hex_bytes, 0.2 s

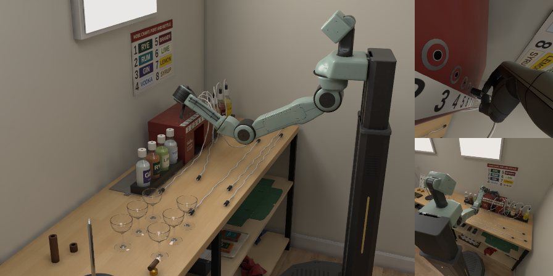R -53 891 2734, 65 46 60, -67 -1 74, 0, tips 19 45 128, 25 64 130, 8 54 76, -14 52 67. Base. Camera 1125, 0 37 93, 100 0 0

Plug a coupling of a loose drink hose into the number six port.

7828027C0800800800FFF800800800800800800800800800800800800800800800
